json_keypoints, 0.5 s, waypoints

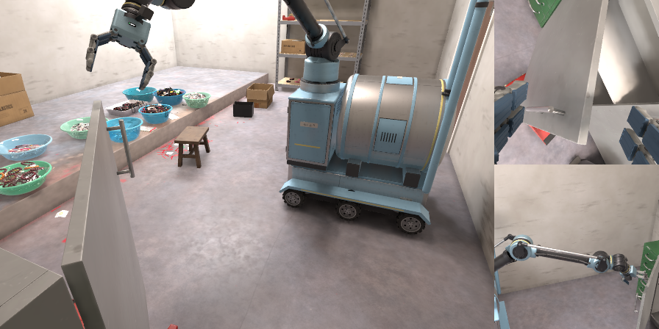R 547 1038 841, -13 65 -75, 63 64 44, 111. Camera -42 1594 986, 36 -81 -46, -91 -40 -1
{"arm": {"points": [562.5, 960.3, 930.9, 505.8, 996.3, 811.8, 588.6, 1079.7, 869.6]}}

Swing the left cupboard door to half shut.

{"arm": {"points": [550.7, 873.8, 960.7, 493.8, 909.1, 841.5, 576.5, 992.9, 898.8]}}
